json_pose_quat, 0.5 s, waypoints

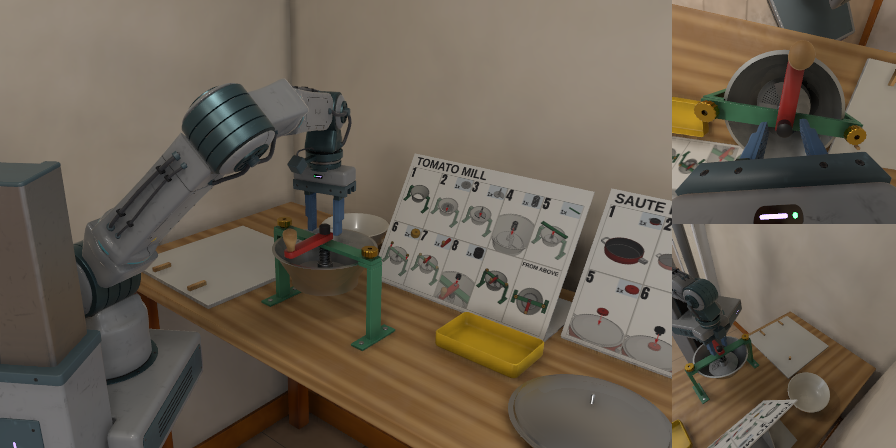R 316 -341 199, 0 0 -100, 35 94 0, 45. Camera -849 -505 656, 93 11 -36, 12 -99 0
{"arm": {"position": [0.316, -0.341, 0.199], "rotation": [0.001, 0.178, 0.984, 0.002], "gripper": 0.045}}

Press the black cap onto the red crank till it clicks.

{"arm": {"position": [0.316, -0.341, 0.267]}}
